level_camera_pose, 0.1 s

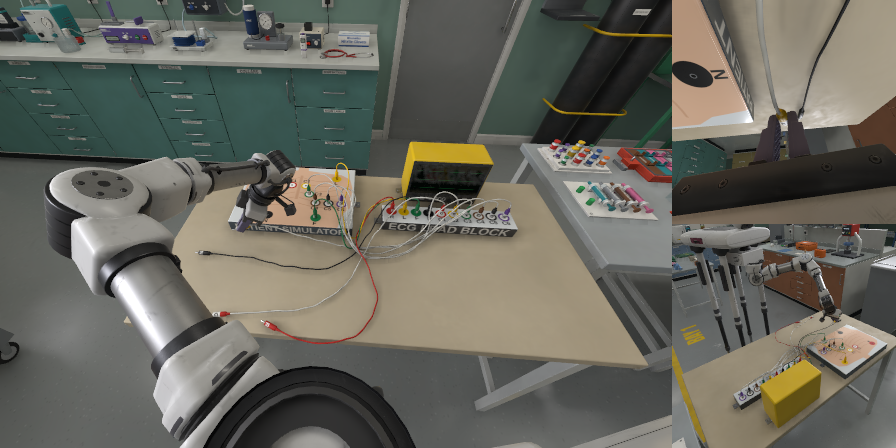R -262 563 512, -57 82 -5, 13 2 -99, 11. Base. Camera 1464, 0 74 68, 100 0 0
R435641378443582495513502401011 B500500500

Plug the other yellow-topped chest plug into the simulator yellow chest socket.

R438628384465593491528502404000
